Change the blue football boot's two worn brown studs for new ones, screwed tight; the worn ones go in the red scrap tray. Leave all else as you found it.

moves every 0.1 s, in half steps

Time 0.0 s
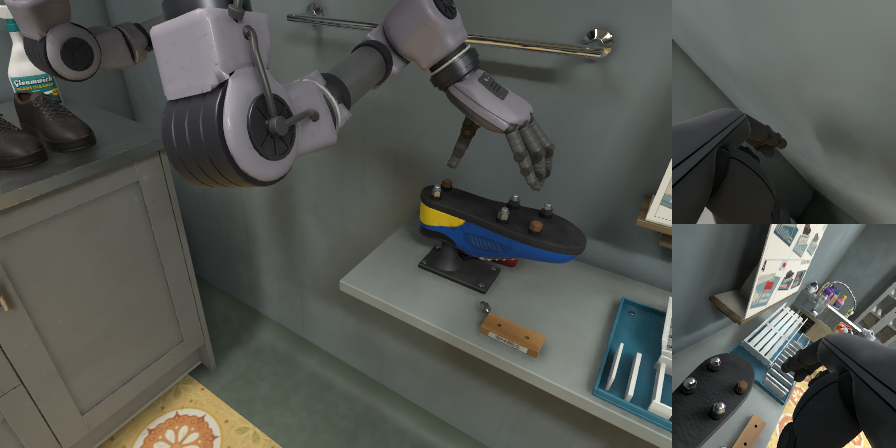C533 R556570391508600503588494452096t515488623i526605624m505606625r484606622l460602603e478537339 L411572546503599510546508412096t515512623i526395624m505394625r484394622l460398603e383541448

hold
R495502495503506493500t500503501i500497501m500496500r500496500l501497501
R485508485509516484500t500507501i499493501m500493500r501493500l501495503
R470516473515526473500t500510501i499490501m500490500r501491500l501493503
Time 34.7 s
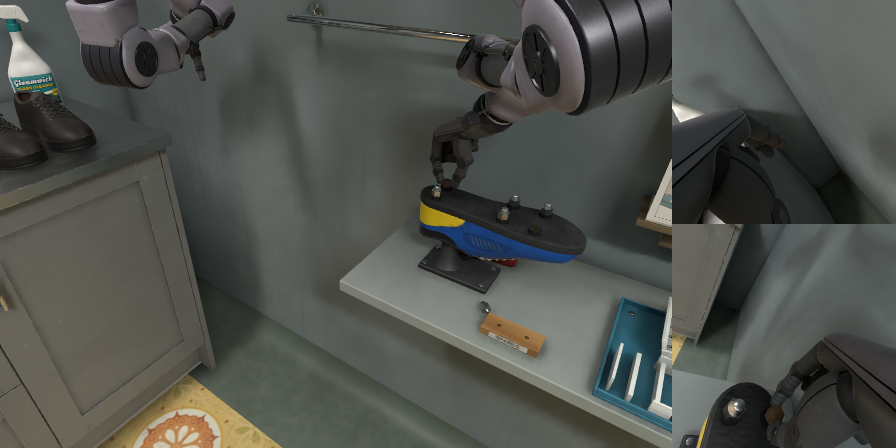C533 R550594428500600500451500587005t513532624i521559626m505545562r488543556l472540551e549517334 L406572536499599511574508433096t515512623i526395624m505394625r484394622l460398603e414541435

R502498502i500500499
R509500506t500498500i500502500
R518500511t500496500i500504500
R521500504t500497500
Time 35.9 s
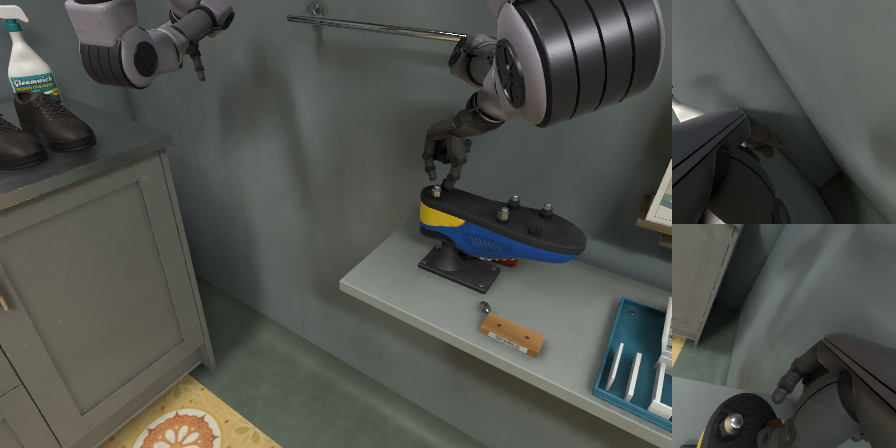C533 R549594431500600500452500588017t518521625i522563625m505544573r489540564l473538558e545520336 L406572536499599510574508433096t515512623i526395624m505394625r484394622l460398603e414541434

R537498483t496509499i500501500r500500501
R508500456
R477502456t500501500m500500501
R459502488l500500501
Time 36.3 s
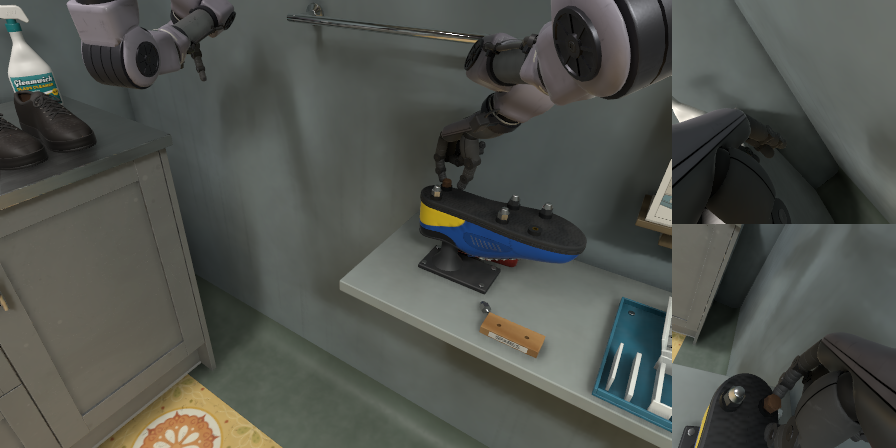C533 R551593426500600501452499588012t515530624i522570626m505543574r489540565l473538559e552513332 L407572536500599511574507433096t515512623i526395624m505394625r484394622l460398603e414541435

R463502519i499493499
R495500546i500497500
R525500546r500500501
R541498512i500501500
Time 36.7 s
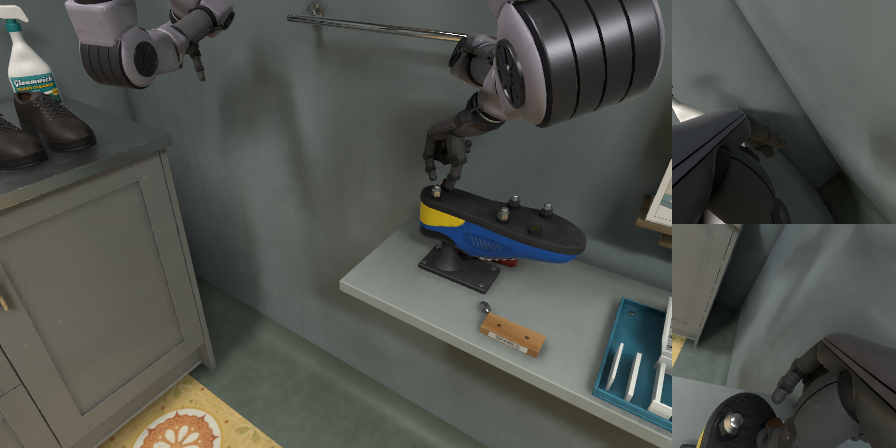C533 R549594431500600500452500588017t518521625i522563626m505543574r489540566l473538560e546520336 L406572536499599511574508433096t515512623i526395624m505394625r484394622l460398603e414541434

R537498483t496509499
R506500456t499505499
R475502456t500501500
R459502488
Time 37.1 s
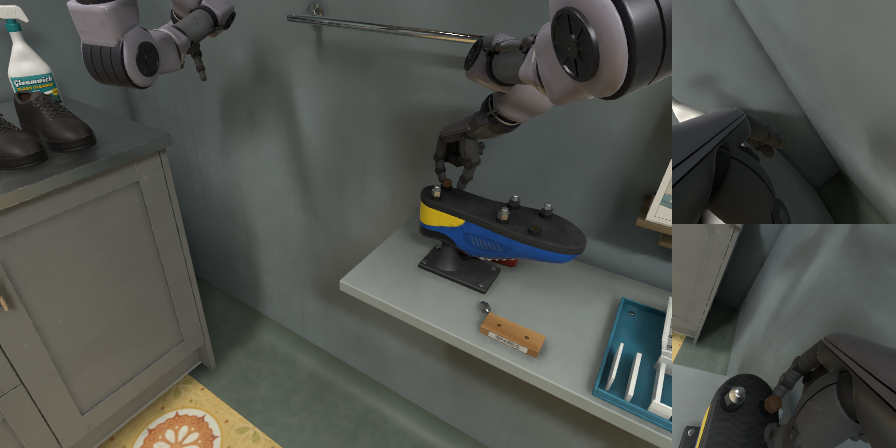C533 R551593425500600501452499587012t515530624i522569627m505543574r489540566l473538560e551513332 L407572536500599511574507433096t515512623i526395624m505394625r484394622l460398603e414541435

R465502521i499494499
R495498546
R525498544i500499500
R541498512
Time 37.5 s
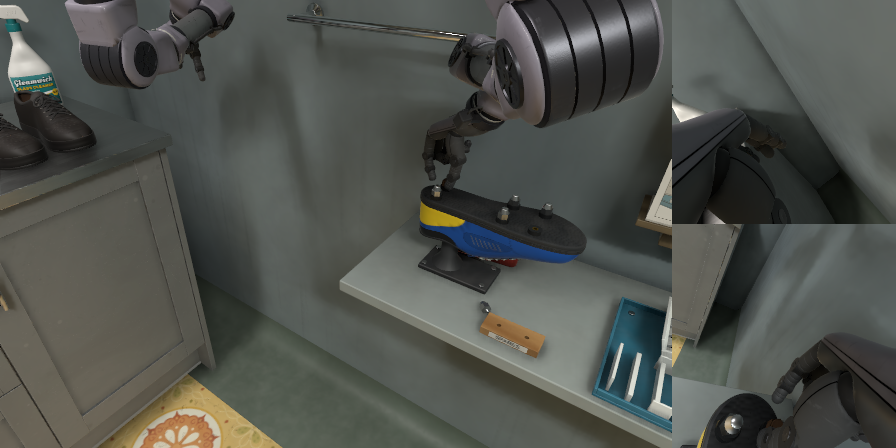C533 R549594430500600500452500588017t518521626i522563626m505543574r489540566l473538560e545520336 L406572536499599511574508433096t515512623i526395624m505394625r484394622l460398603e414541434

R540500484t496509498i500501500
R506500456
R475500456t500501500
R461502489i500497499
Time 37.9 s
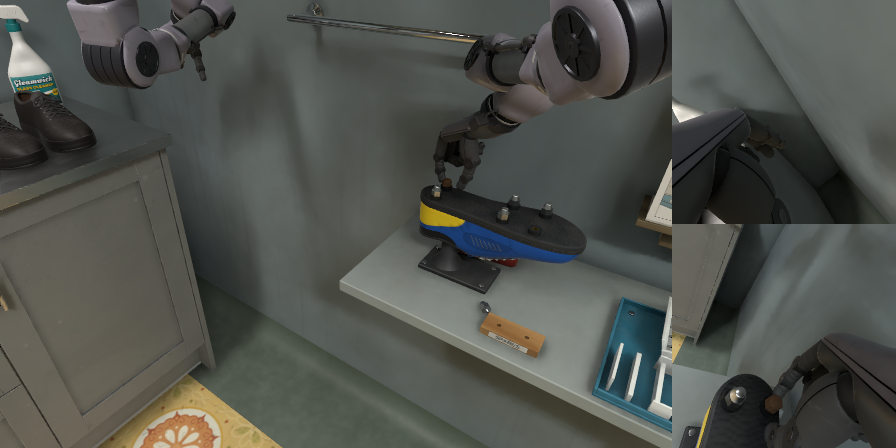C533 R551593425500600501452499588012t515530624i522570627m505543574r489540566l473538560e552513332 L406572536500599511574507433096t515512623i526395624m505394625r484394622l460398603e414541435

R463502521i499493499
R493500546i500497500
R525500544i500499500
R543498512i500501500
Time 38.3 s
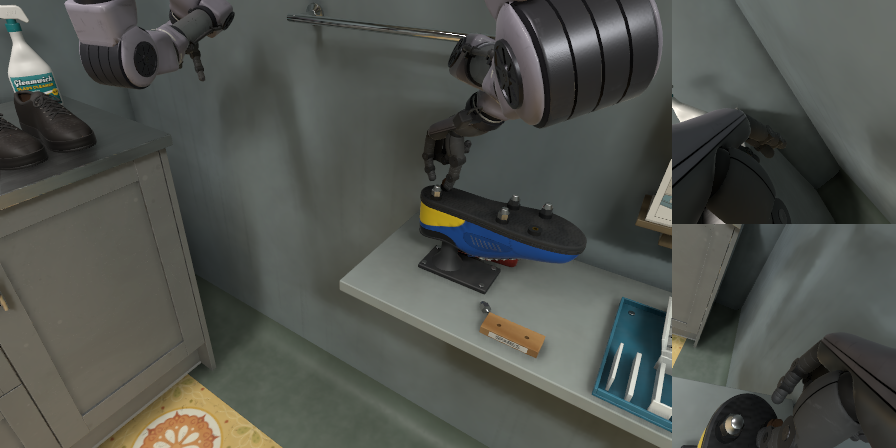C533 R549594430500600500452500588017t519522626i522563626m505543574r489540566l473538560e545520336 L406572536499599510574508433096t515512623i526395624m505394625r484394622l460398603e414541434

R540498484t495509498
R506500458
R475502456t500501500
R459502488
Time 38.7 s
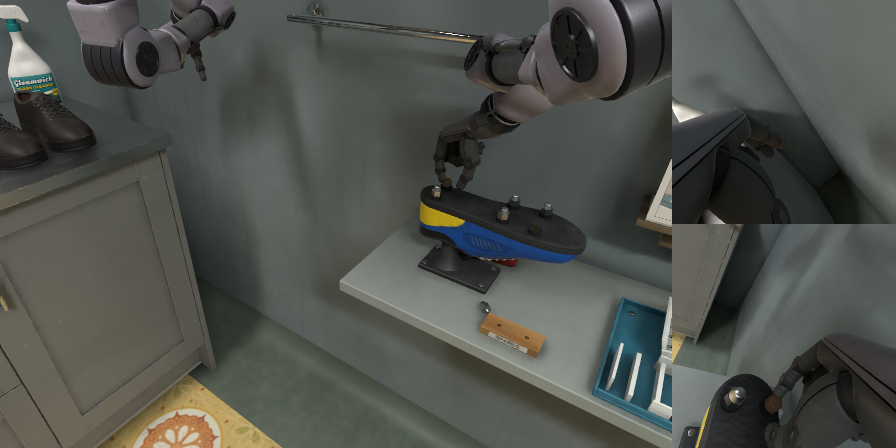C533 R551593426500600501452499587011t514530624i522569627m505543574r489540566l473538560e551513332 L406572536500599511574507433096t515512623i526395624m505394625r484394622l460398603e414541435

R465502521i500494499
R495498546
R525498544i500499500
R541498512
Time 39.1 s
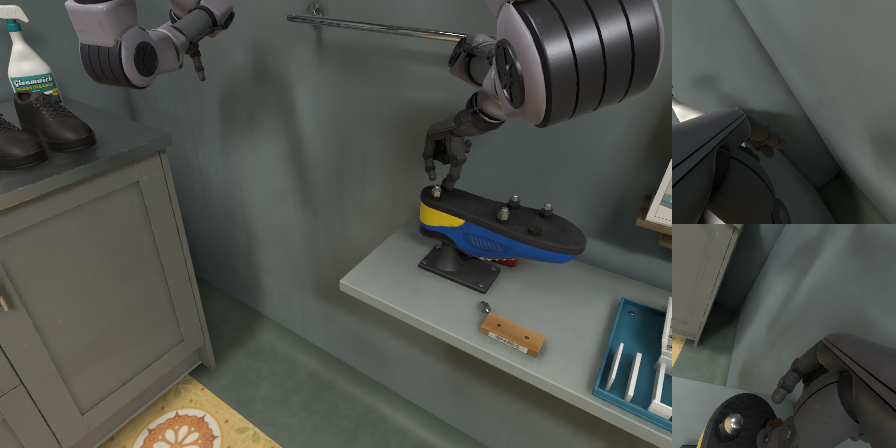C533 R549594430500600500452500588017t518521626i522563626m505543574r489540566l473538560e546520336 L406572536499599511574508433096t515512623i526395624m505394625r484394622l460398603e414541434

R538500485t496509498i500501500
R508500456
R477500454t500501500
R459502490
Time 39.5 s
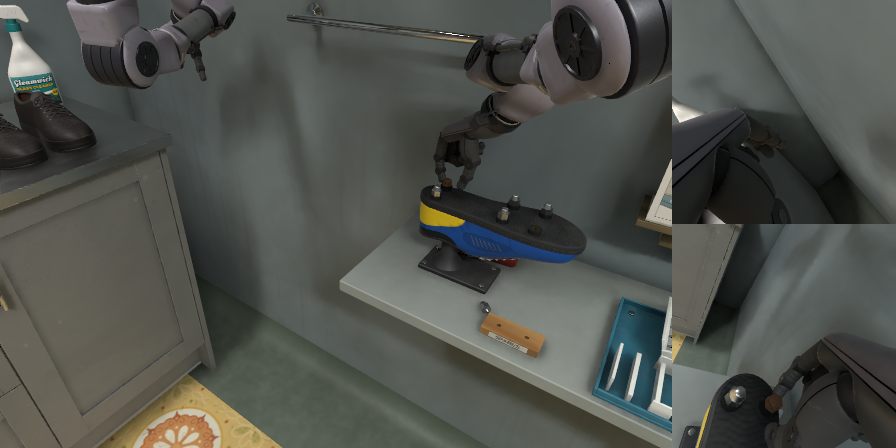C533 R551593425500600501452499588012t515530624i522570627m505543574r489540566l473538560e552513332 L407572536500599511574507433096t515512623i526395624m505394625r484394622l460398603e414541435

R463502521t500499500i499493498
R493500546i500497499
R525498544
R541498512i500501501
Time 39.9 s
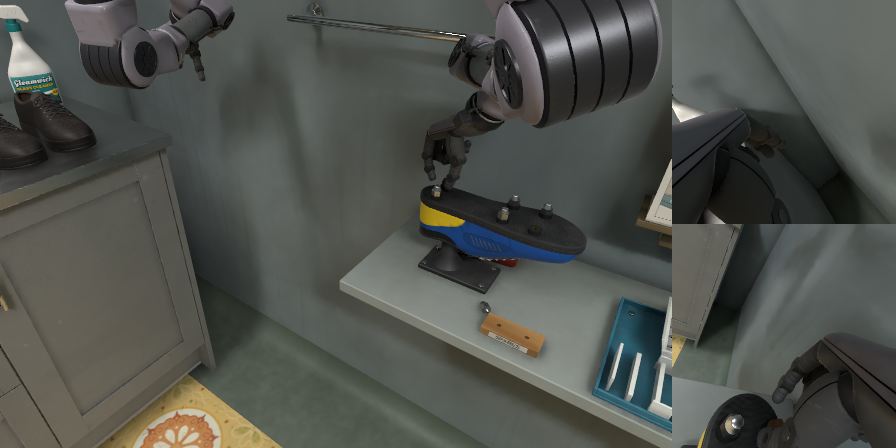C533 R549594430500600500452500588017t519521625i522563625m505543574r489540566l473538560e545520336 L406572536499599510574508433096t515512623i526395624m505394625r484394622l460398603e414541434

R540498484t495509499
R508500458t499506499
R479502453t500501500
R476502470i500497499
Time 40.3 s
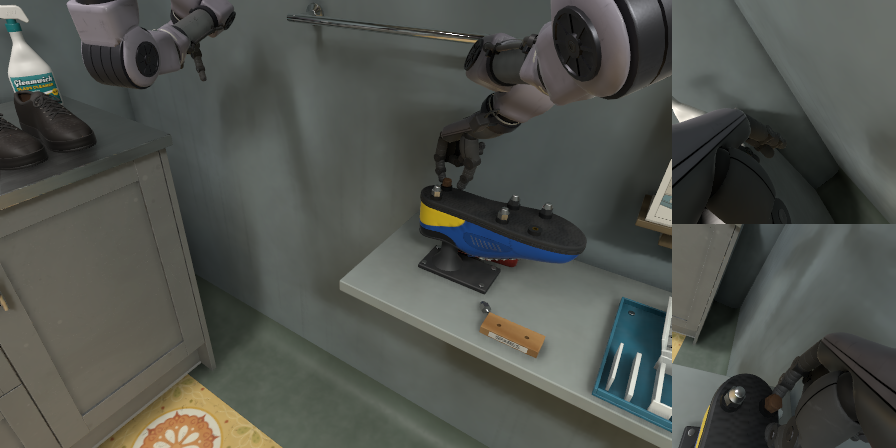C533 R551593425500600501452499588012t514530624i522570627m505543574r489540566l473538560e552513332 L406572536500599511574508433096t515512623i526395624m505394625r484394622l460398603e414541435

R491502483i500493498
Ri500494498
Ri500499500
R499500504
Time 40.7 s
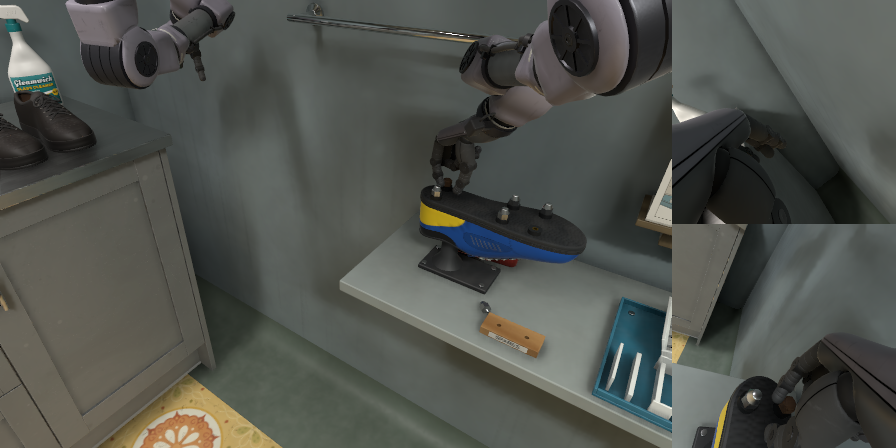C533 R550594423500600500451500587009t514529624i522564625m505543574r489540566l473538560e551512330 L406572536499599511574508433096t515512623i526395624m505394625r484394622l460398603e414541434

R485500519
R475500537
R491500549
R522500543
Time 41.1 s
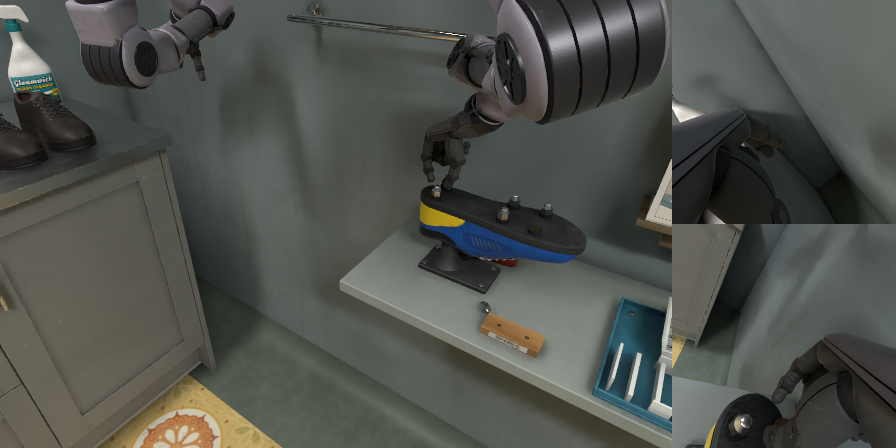C533 R547594429500600500452500587013t516525625i522564626m505543574r489540566l473538560e544519335 L406572536499599511574508433096t515512623i526395624m505394625r484394622l460398603e414541435

R541498514t499504499
R539498482t497509498i500501500
R507500454
R475502456t500501500
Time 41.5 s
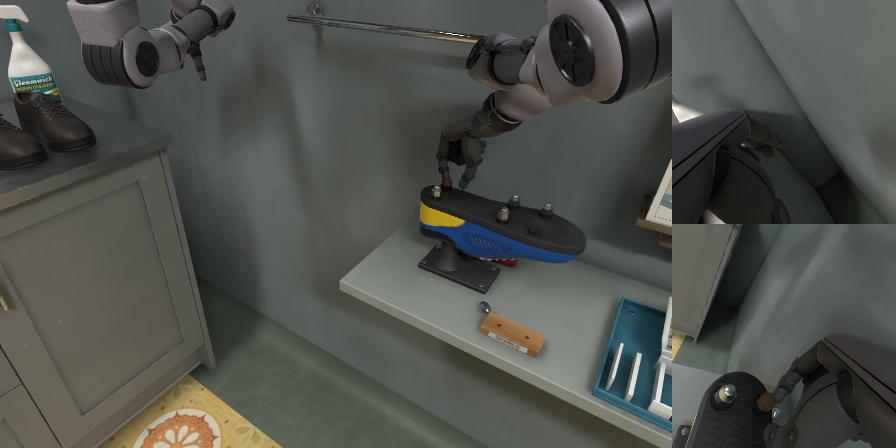C533 R553593427500600501452500587011t515529624i522567626m505543574r489540566l473538560e553514333 L407572536500599511574507433096t515512623i526395624m505394625r484394622l460398603e414541435

R459502490
R463502521i499494499
R495498546
R525498544i500499500
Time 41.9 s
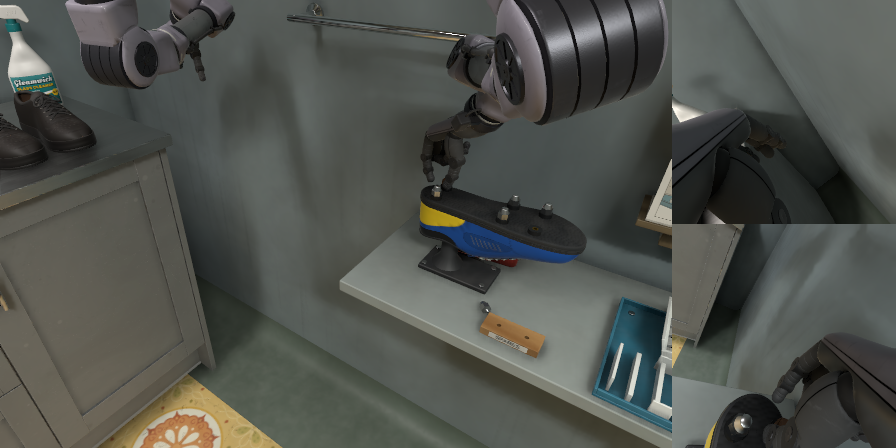C533 R547594429500600500452500588013t517525625i522564626m505543574r489540566l473538560e544519335 L406572536499599511574508433096t515512623i526395624m505394625r484394622l460398603e414541435

R541498512
R537500483t495509499
R506502456
R477500456t500501500
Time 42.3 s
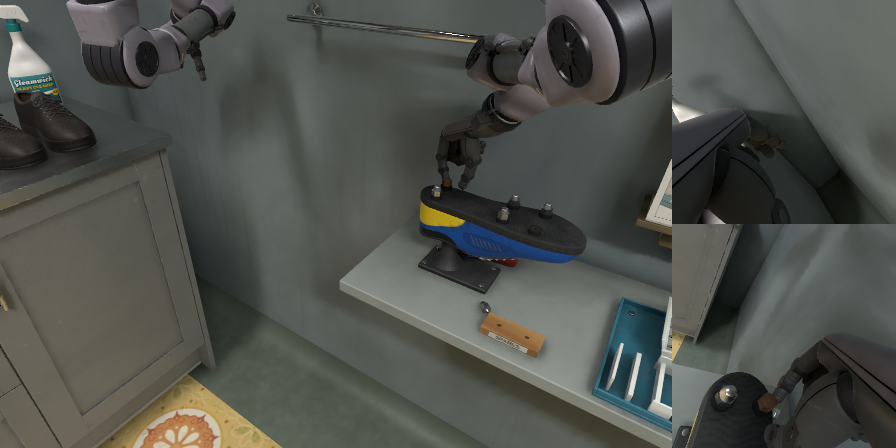C533 R553593427500600501452499587011t514529625i522567626m505543574r489540566l473538560e553514333 L407572536500599511574507433096t515512623i526395624m505394625r484394622l460398603e414541435

R461502489
R465502521
R493498546
R525498544
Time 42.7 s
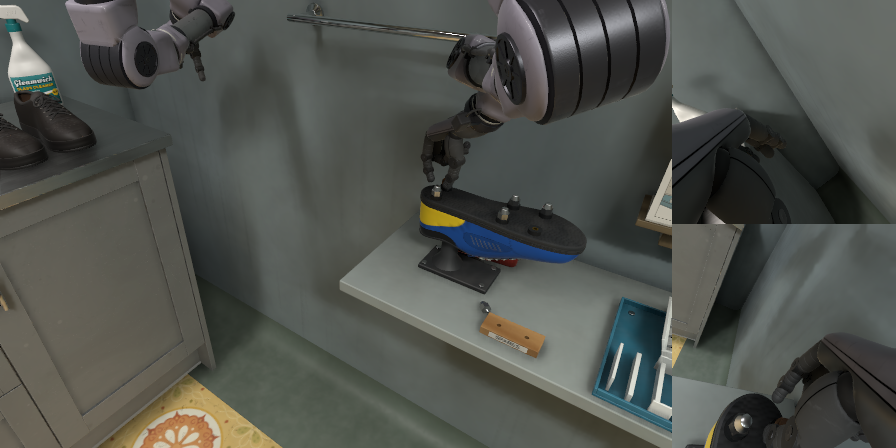C533 R547594429500600500452500588013t517525625i522564626m505543574r489540566l473538560e544519335 L406572536499599511574508433096t515512623i526395624m505394625r484394622l460398603e414541435

R541498512
R540498484t495509498
R508500458
R477502456t500501500
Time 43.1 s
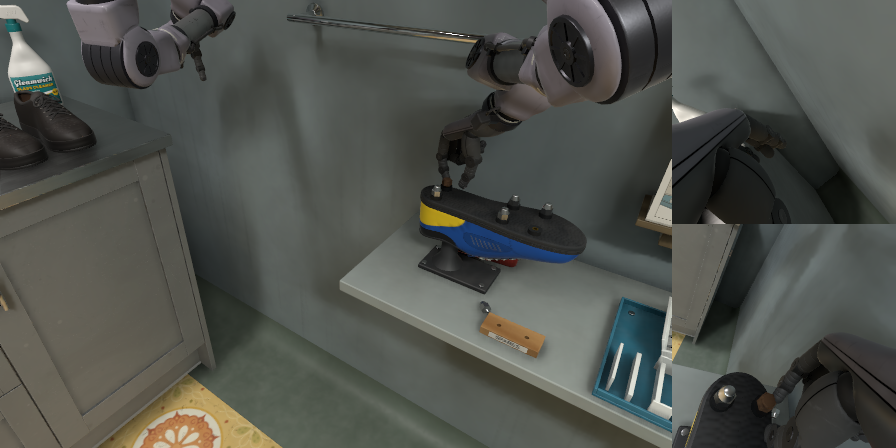C533 R553593427500600501452500587010t514530624i522566626m505543574r489540566l473538560e553514333 L407572536500599511574507433096t515512623i526395624m505394625r484394622l460398603e414541435

R459502488
R463502519
R493500546
R525500546
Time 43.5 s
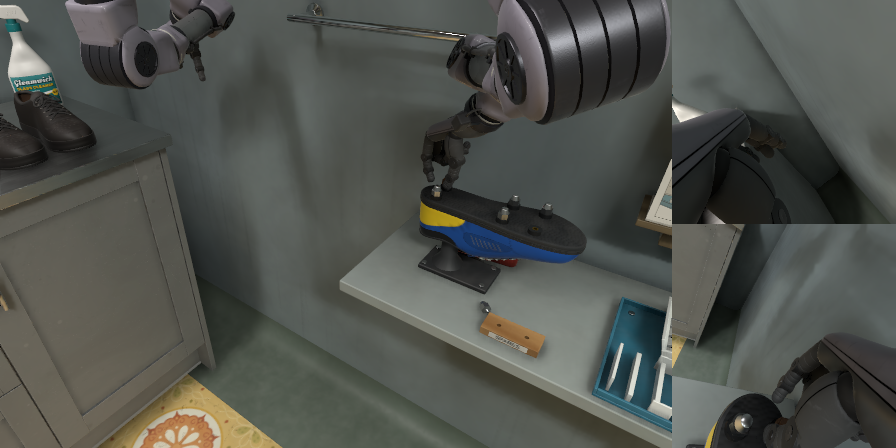C533 R547594429500600500452500588013t517526625i522564626m505543574r489540566l473538560e544519335 L406572536499599511574508433096t515512623i526395624m505394625r484394622l460398603e414541434

R541498514
R539498482t495509498
R508500456
R475502454t500501500
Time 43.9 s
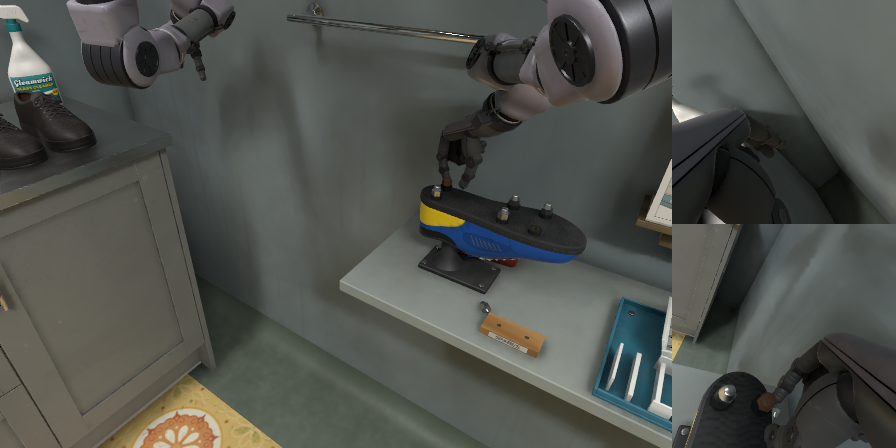C533 R553593427500600501452500587010t514530624i522567626m505543574r489540566l473538560e553514333 L407572536500599511574507433096t515512623i526395624m505394625r484394622l460398603e414541435

R459502488
R463502521
R495498548
R525500544
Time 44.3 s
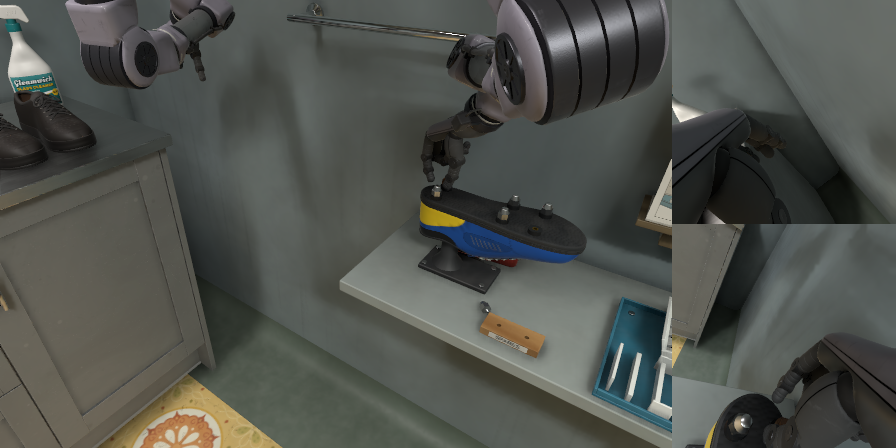C533 R547594429500600500452500588013t517525625i522564626m505543574r489540566l473538560e544519335 L406572536499599511574508433096t515512623i526395624m505394625r484394622l460398603e414541434

R541498512
R538498485t496509498
R506500456
R477502454t500501500
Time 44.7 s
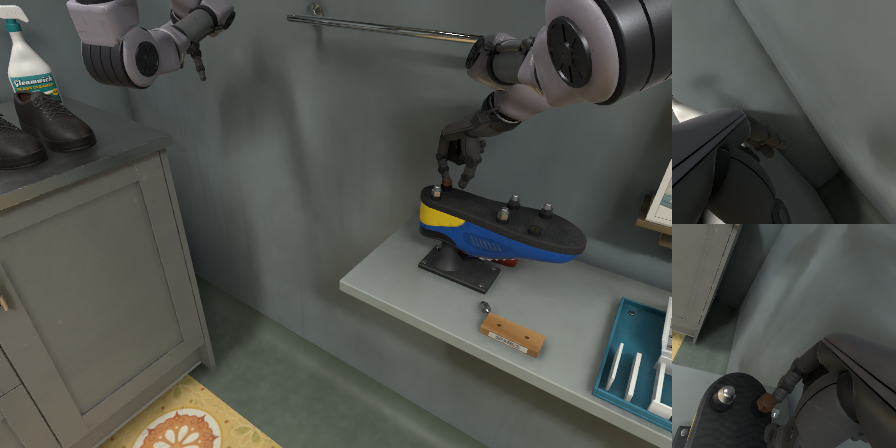C533 R553593427500600501452500587010t515530624i522566626m505543574r489540566l473538560e553514334 L407572536500599511574507433096t515512623i526395624m505394625r484394622l460398603e414541435

R461502487t500499500
R465502521
R495498546
R523500544
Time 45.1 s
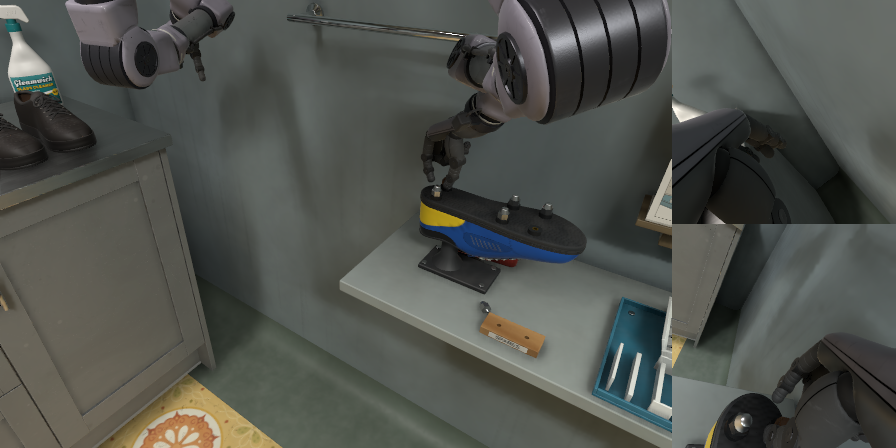C533 R547594429500600500452500588013t517525625i522564626m505543574r489540566l473538560e544519335 L406572536499599511574508433096t515512623i526395624m505394625r484394622l460398603e414541435

R541498514
R535498483t498509499
R505500454t500504500
R477502454t500501500
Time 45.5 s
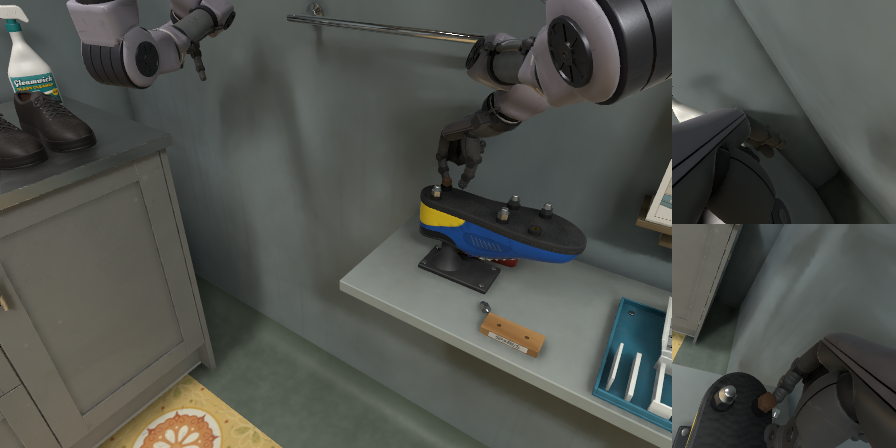C533 R553593427500600500452500587011t515529624i522567626m505543574r489540566l473538560e553514333 L407572536500599511574507433096t515512623i526395624m505394625r484394622l460398603e414541435

R472502481
R483502509
R499498525
R508500521
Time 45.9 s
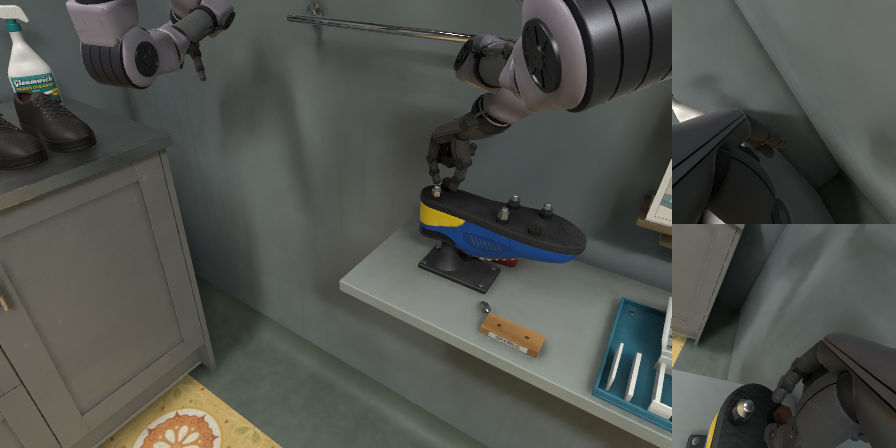C533 R549593427500600501452500587009t515529624i522564626m505543574r489540566l473538560e548516333 L406572536499599511574508433096t515512623i526395624m505394625r484394622l460398603e414541434

R510500510
hold
hold
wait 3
R498500500t501503500i500496500
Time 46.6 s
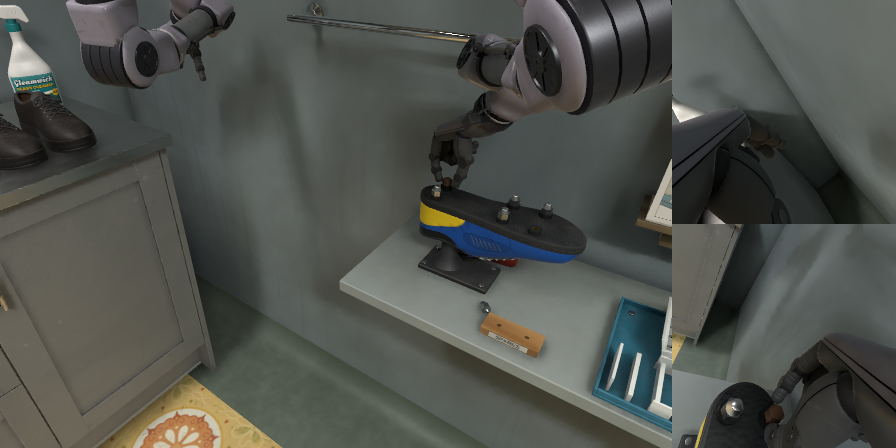C533 R550593428500600500451500587009t515529624i522564626m505543574r489540566l473538560e549517334 L406572536499599511574508433096t515512623i526395624m505394625r484394622l460398603e414541435

R498500500498498500500t500505500i499495500
Ri499495500
R500500500t500499500i499494500
Ri500496500
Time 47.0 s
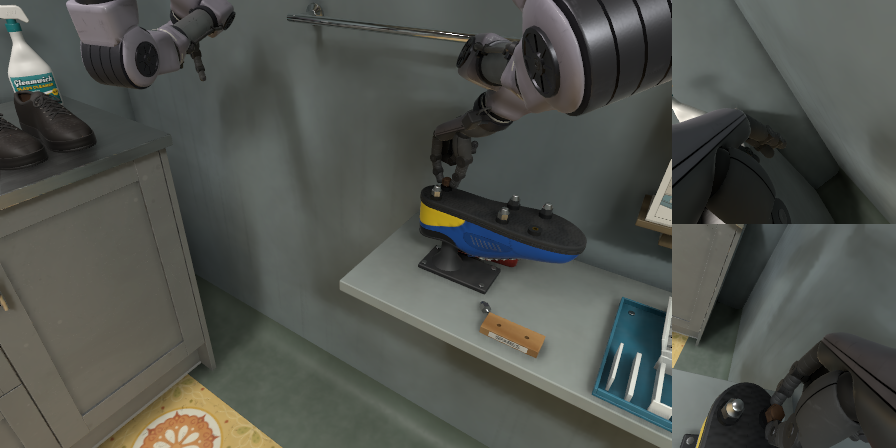C533 R550593428500600500451500587005t514531625i521559626m505543574r489540566l473538560e549517334 L406572536499599511574508433096t515512623i526395624m505394625r484394622l460398603e414541435

Rt501508498i499494497m500500499r500500499l500500499
Rt502516496i499489495m500500497r500500497l500500497
Rt503521493i499485493
R500500500500492500500t503518494m500500497r500500497l500500497
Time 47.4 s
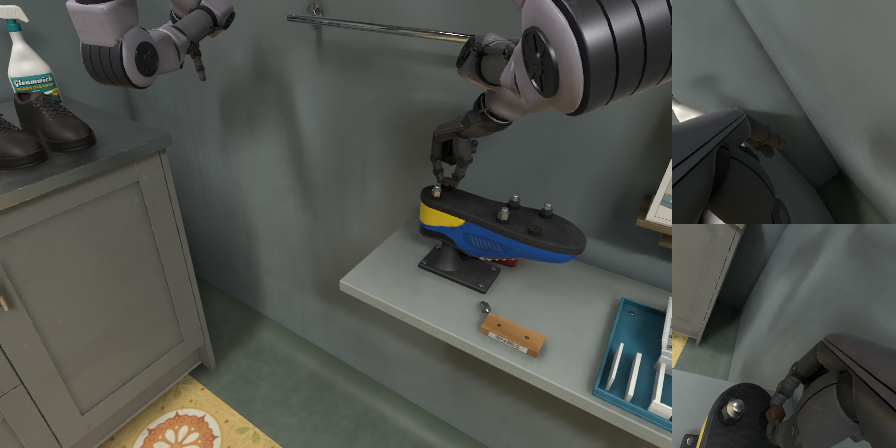C533 R550594428500600499451500587002t514533624i521557625m505544572r489541564l473538557e549517334 L406572536499599511574508433096t515512623i526395624m505394625r484394622l460398603e414541435

R500498500502484500500i499484493m500500497r500500497l500500498
R500498502500478500500m500500497l500500498
R498496502500476500500m500500497r500500497l500500498
R498494502500474500500
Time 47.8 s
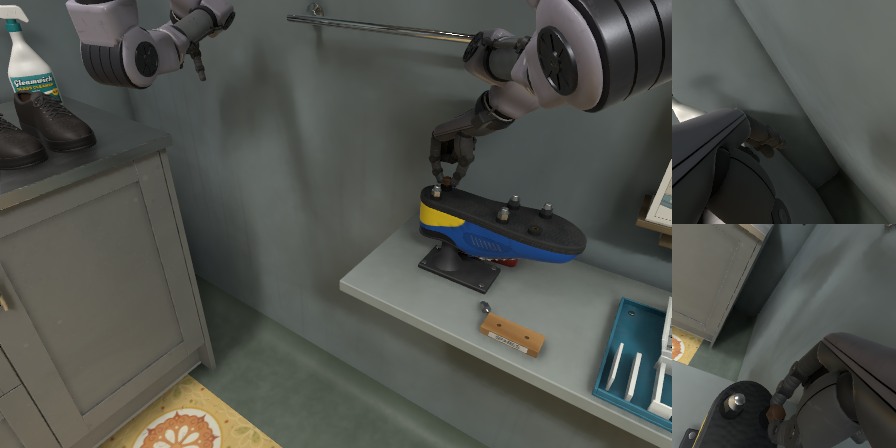C533 R550593428500600500438500579002t513534624i521557625m505544568r489541560l473538554e553517336 L406572536499599511574508433096t515512623i526395624m505394625r484394622l460398603e414541435

R500494502500476500500m500500497r500501497l500501498
R500492500500480500500
R500488500500486502500t505517494m500500497r500501498l500501498
R500480502498500502500
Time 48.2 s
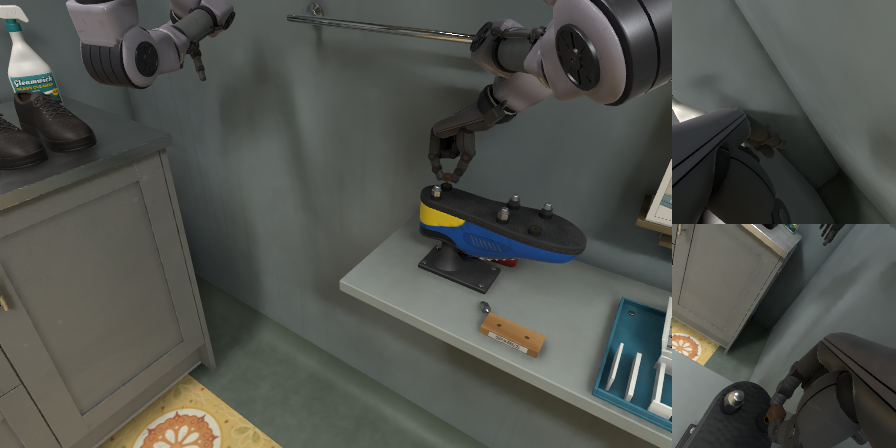C533 R550591428500600500427500568001t513534624i521557625m505544565r488542557l473539552e557516339 L406572536499599511574508433096t515512623i526395624m505394625r484394622l460398603e414541435

R503472504496514503500m500501498r500501498l500501499
R505478507493534505500
R512490510490552510500
R514498511488564512500
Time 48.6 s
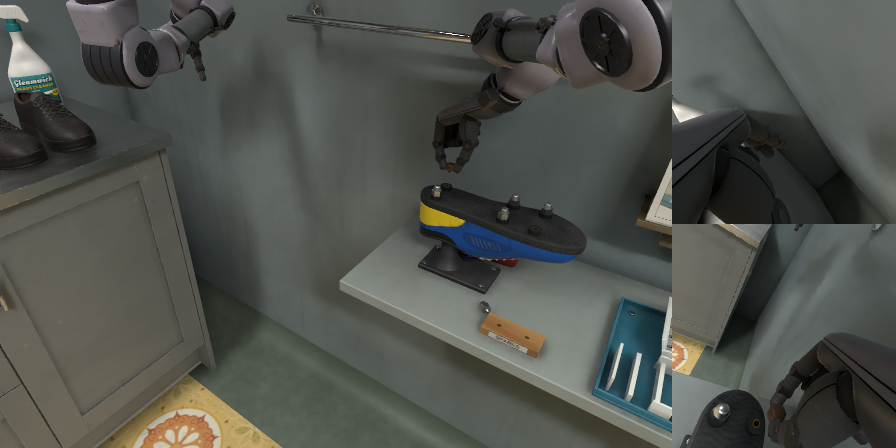C533 R551587430495600495445501584002t513534624i521558625m505545563r488543556l472540551e560513337 L406572536500599511574508433096t515512623i526395624m505394625r484394622l460398603e414541435

R517502513487570515500
R519508515487572517500
R523512514487574517500
R525516512487574517500
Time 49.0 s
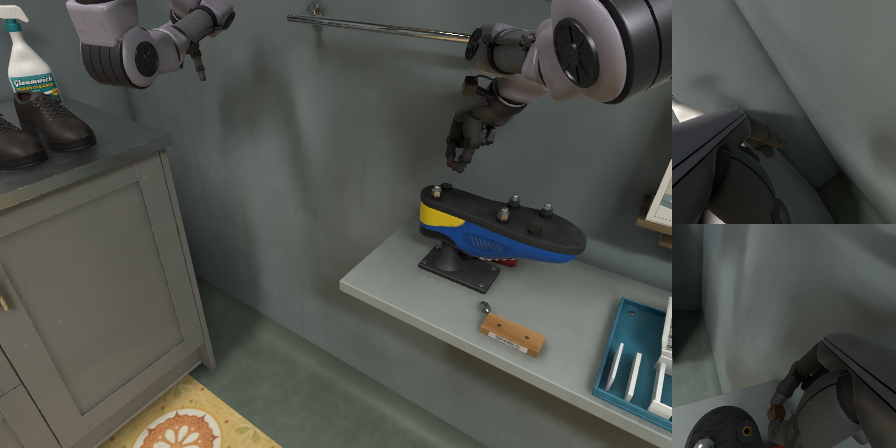C533 R555588432479597492495507600002t513534624i521558625m505545563r488543555l472540551e554516336 L406572536500599511574508433096t515512623i526395624m505394625r484394622l460398603e414541434

R525518512487576517500
R527522511487576515500
R526526509487574515500t506516495i499483493l500501499
R524532508484574513500
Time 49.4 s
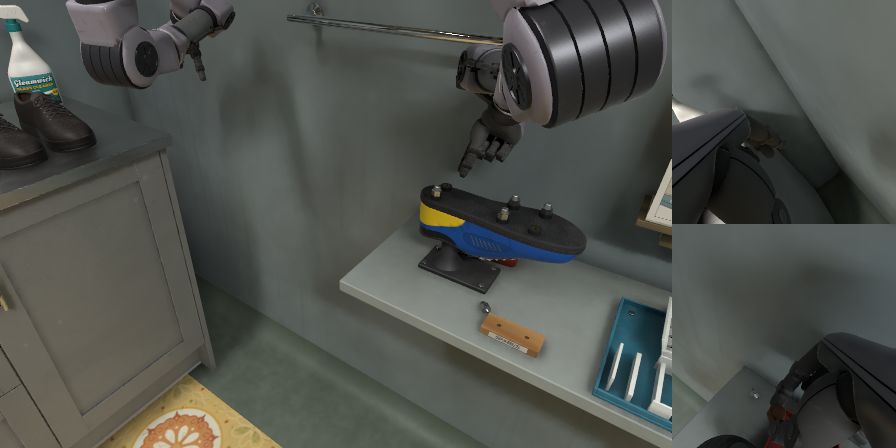C533 R560593435463593499547520586002t513534624i521558625m505545563r488543555l472540551e545522338 L406572536499599511574508433096t515512623i526395624m505394625r484394622l460398603e414541434

R523536504483574509500
R523544502481576508500
R522550498478572504500
R521560494469564500500
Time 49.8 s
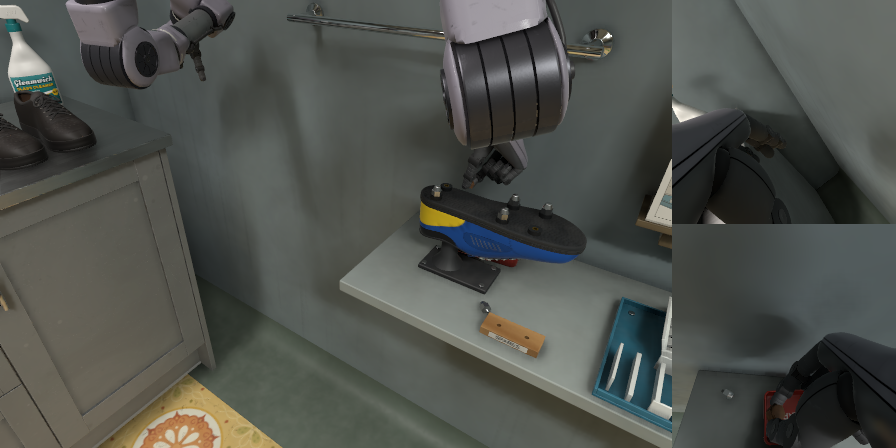C533 R565601436459591508583534545002t515534624i521558625m505545563r488543555l472540550e534530346 L406572536499599511574508433096t515512623i526395624m505394625r484394622l460398603e414541434

R518568490463556499500
R515568491461544497500
R512564489461534497500
R505552493471518499500
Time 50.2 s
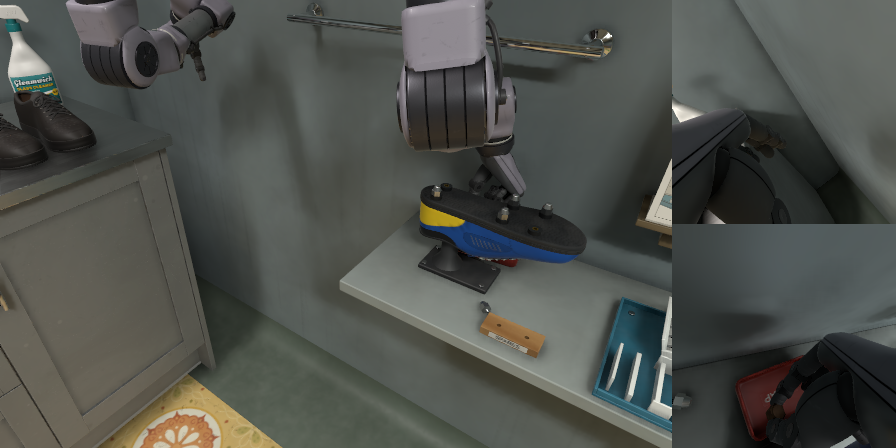C533 R569616433460592497592540504002t515534624i521558625m505545563r488543555l472540550e528538363 L406572536499599511574508433096t515512623i526395624m505394625r484394622l460398603e414541434

R501542496484508501500
R499526496
hold
hold
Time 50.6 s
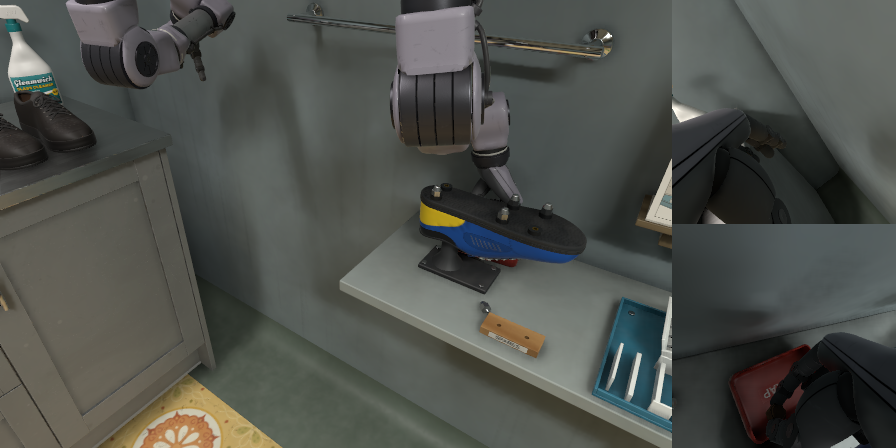C533 R569622432460591492592540498002t515534624i521558625m505545563r488543555l472540550e528540368 L406572536499599511574508433096t515512623i526395624m505394625r484394622l460398603e414541434

hold
R502508500500500498500
R502516500
R500522502
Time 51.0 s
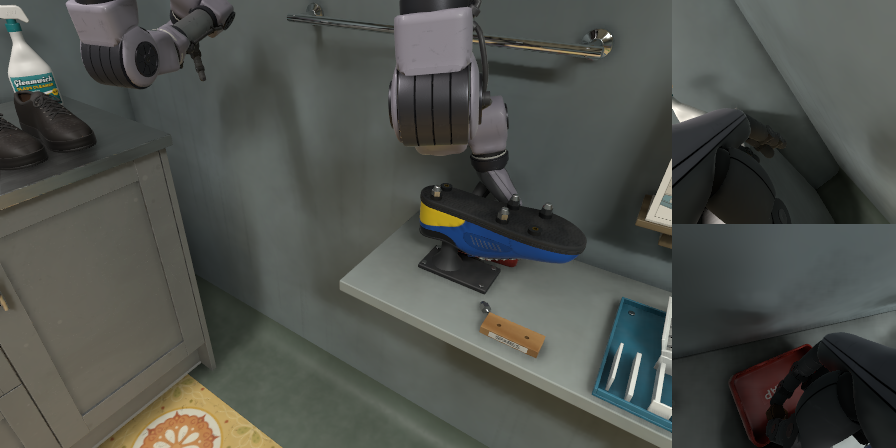C533 R569624433460592492592539498002t515534624i521558625m505545563r488543555l472540550e527540369 L406572536499599511574508433096t515512623i526395624m505394625r484394622l460398603e414541435

R500524502
R502522500
R502518500
R502512502
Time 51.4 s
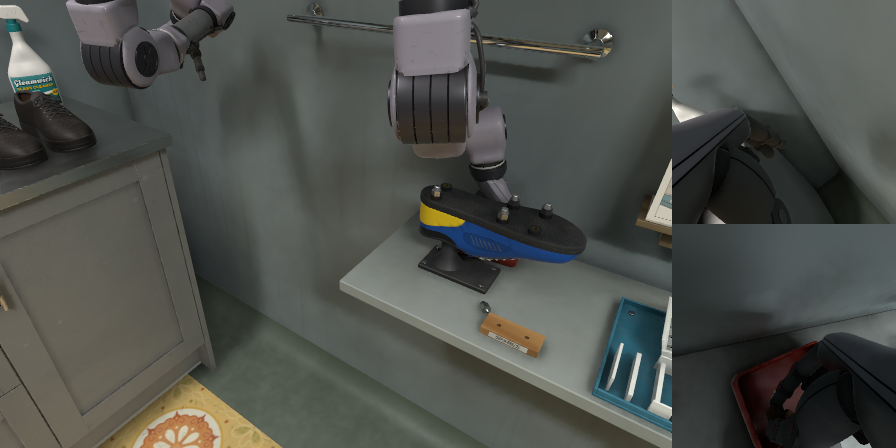C533 R569629433460591492592539498002t515534624i521558625m505545563r488543555l472540550e527541372 L406572536499599511574508433096t515512623i526395624m505394625r484394622l460398603e414541435

R500506502
R500502500
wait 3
Rt503513496i499487495
Rt501504499i500496499
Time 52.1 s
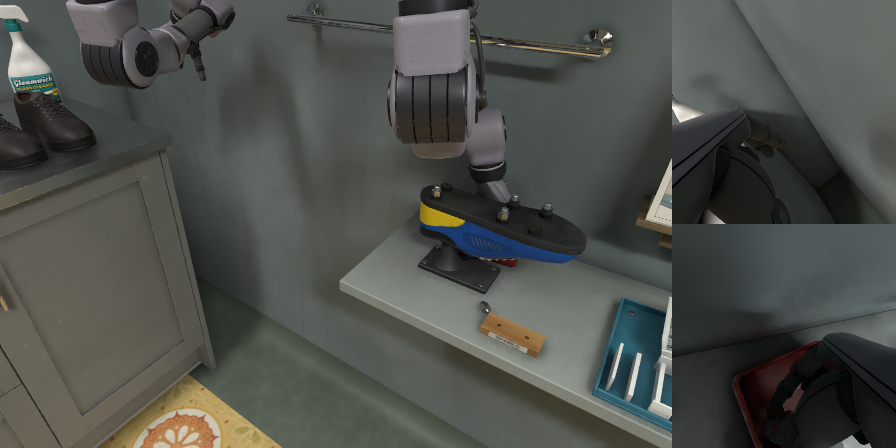C533 R569629433461592492592539498002t515534624i521558625m505545563r488543555l472540550e527541372 L406572536499599511574508433096t515512623i526395624m505394625r484394622l460398603e414541435

Rt500499500i500501500
hold
Rt500499500
Ri500500499
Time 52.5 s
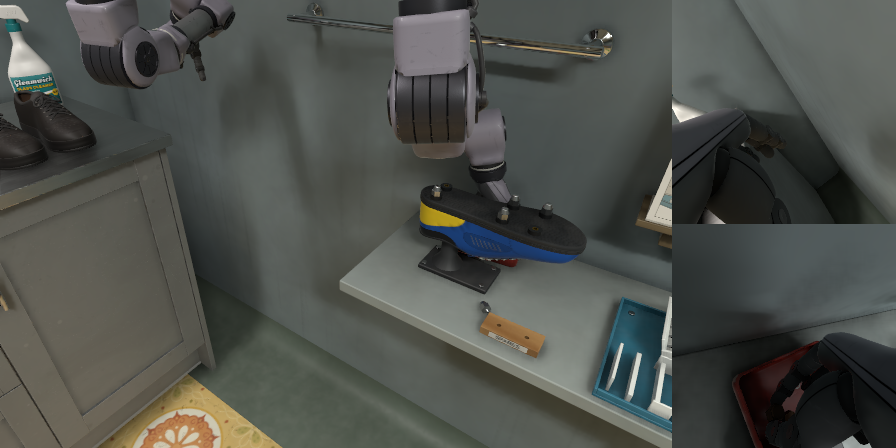C533 R569629433461592492592539498005t514532624i522560626m505545563r488543555l472540550e527541372 L406572536499599511574508433096t515512623i526395624m505394625r484394622l460398603e414541435

Rt500497500i500503500
Rt501493500i501508500m500499503r500499503l500499503
Rt501494500m500499507r500498506l501498505
Rt500498500i500504500m500498507r500497506l501497505
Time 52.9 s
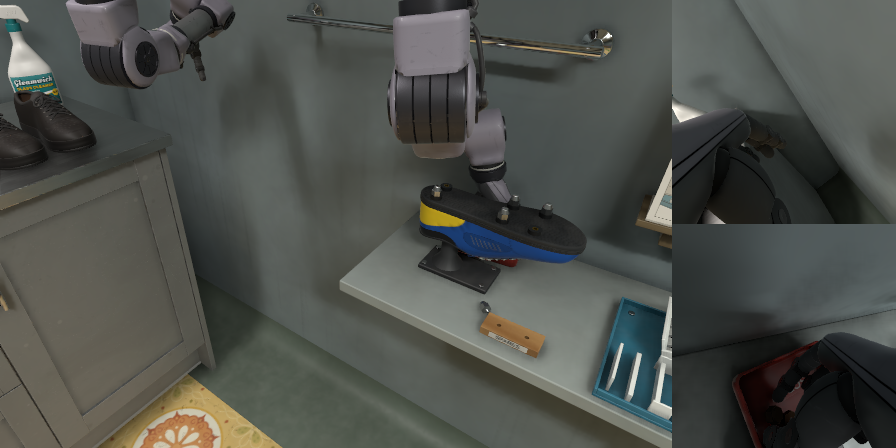C533 R569629433461592492592539498014t515526624i522566625m505544566r488541559l473539553e527541372 L406572536499599511574508433096t515512623i526395624m505394625r484394622l460398603e414541435

Rm500500506r500499506l500499505
Rt500501500m500500504r500500505l500500504
Rm500501503l500500503
hold
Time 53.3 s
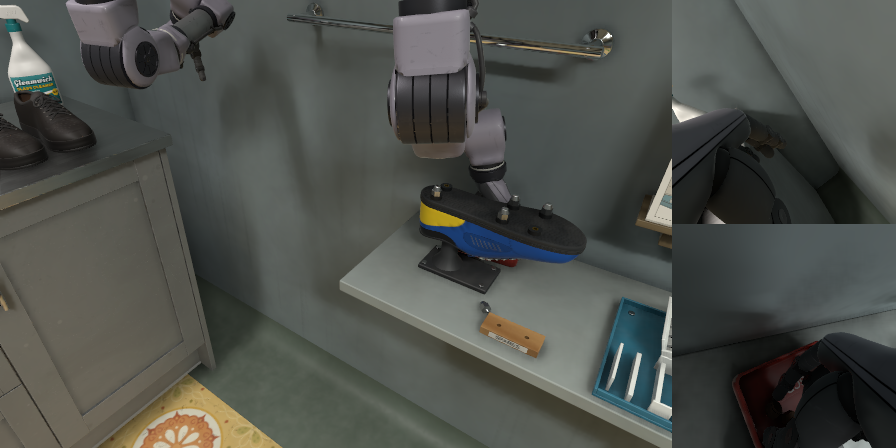C533 R569629433461592492592539498014t515526624i522567626m505543573r489540565l473538559e527541372 L406572536499599511574508433096t515512623i526395624m505394625r484394622l460398603e414541435

R500496500m500500501
R500476500m500500501
R500452500
R498430498506492497500
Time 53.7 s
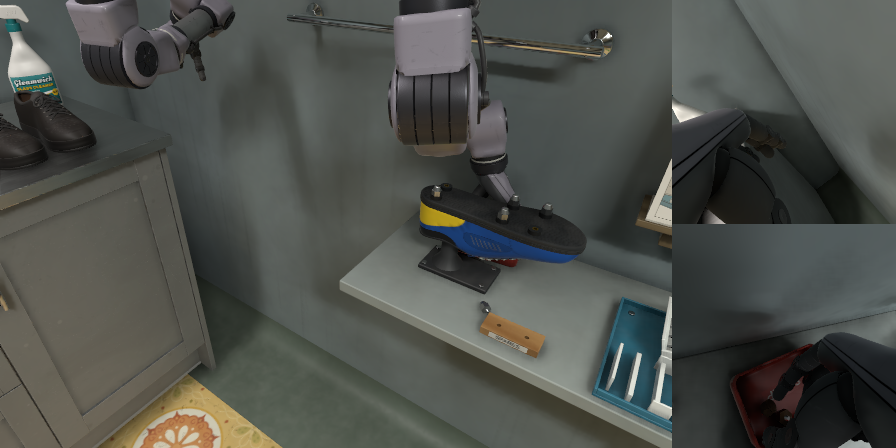C533 R569624433461592492592539498014t515526624i522567626m505543574r489540566l473538559e528540370 L406572536500599511574508433096t515512623i526395624m505394625r484394622l460398603e414541435

R493416495511482494500
R488410488513476493500
R485416485511476496500
R479426478510476498500
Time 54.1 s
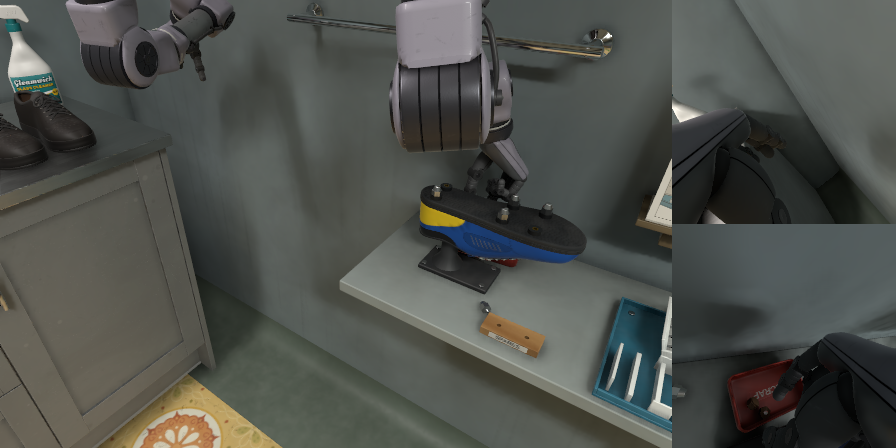C533 R567605431466594495593534515014t515526624i522567626m505544574r489540566l473538559e526536356 L406572536500599511574507433096t515512623i526395624m505394625r484394622l460398603e414541435

R473432466506476499500
R466442452500478502500
R458450433497480505500
R452466420493482507500
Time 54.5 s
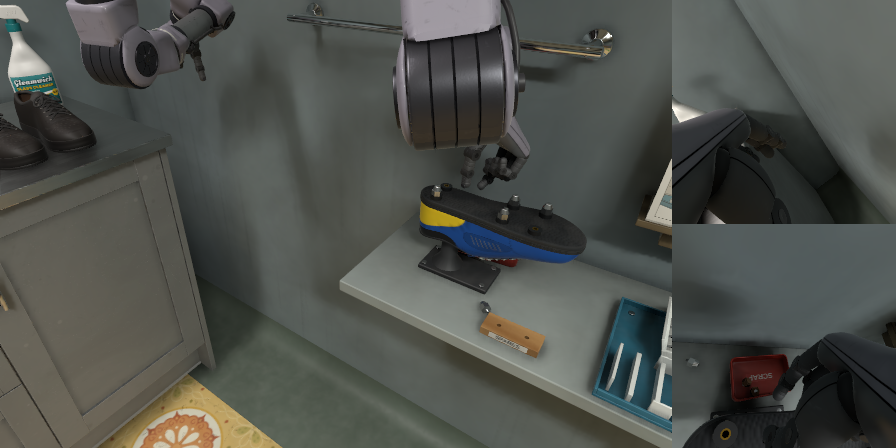C533 R560592420467594491589534531013t515527624i522567626m505544574r489540566l473538559e525528341 L406572536500599511574507433096t515512623i526395624m505394625r484394622l460398603e414541435

R448482410488486512500
R447504404485490515500
R449520404483492516500
R453538403481496516500
